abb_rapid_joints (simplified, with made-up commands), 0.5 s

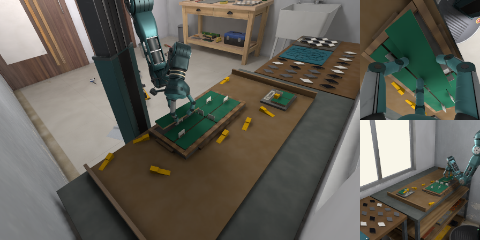R joints 39 13 127 -34 -109 -145, 316 -267 92, 2 -2 -100, 7 100 -1, 65, tips 0 -37 152, 42 24 152, -32 19 152. Torso joints 635. Base. Camera 521 -842 563, -26 72 -64, 96 28 -7
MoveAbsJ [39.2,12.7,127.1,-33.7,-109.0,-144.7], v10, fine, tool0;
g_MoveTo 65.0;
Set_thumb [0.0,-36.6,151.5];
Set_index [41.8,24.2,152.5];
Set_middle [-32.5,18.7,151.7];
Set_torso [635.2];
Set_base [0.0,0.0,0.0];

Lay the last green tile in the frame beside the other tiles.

MoveAbsJ [41.4,8.6,133.6,-29.0,-108.1,-151.0], v60, fine, tool0;
g_MoveTo 50.3;
Set_thumb [0.0,-32.3,150.5];
Set_index [24.2,14.4,148.7];
Set_middle [-24.5,13.7,149.4];
